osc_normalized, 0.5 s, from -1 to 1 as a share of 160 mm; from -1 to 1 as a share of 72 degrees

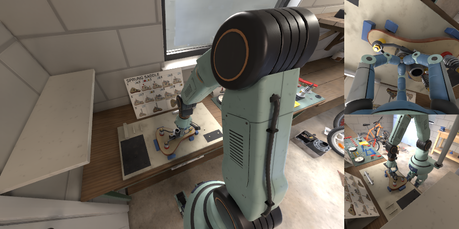R 367 -15 94, 0 0 -100, 4 100 0, 8, tips 0 -12 132, 11 6 132, -9 5 132. Base. Head -22 51. Camera 43 182 709, 59 -23 -77, -37 -93 0

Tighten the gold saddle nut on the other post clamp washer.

[0.002, 0.005, 0.000, -0.001, -0.001, -0.204, 1.00, 0.000, 0.000, 0.000, 0.000, 0.000, 0.000, 0.000, 0.000, 0.000, 0.000, 0.000, 0.000, 0.000, 0.000]
